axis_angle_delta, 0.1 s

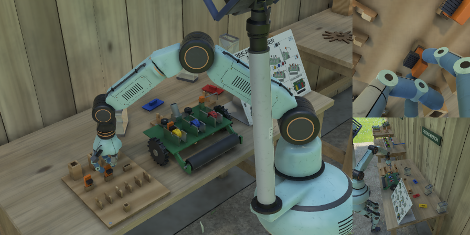R 410 431 59, 8 1 -100, 100 1 8, 36, tips 0 28 103, 22 12 148, -22 13 148. Base. Camera -697 1004 1054, 66 -52 -55, -64 -77 -4

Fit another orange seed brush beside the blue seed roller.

position: 0.0 0.0 0.0; gripper: 2.9; thumb: 0.0 0.0 0.0; index: -0.5 -0.3 -0.1; middle: 0.5 -0.3 -0.1
base: 0.0 0.0 0.0
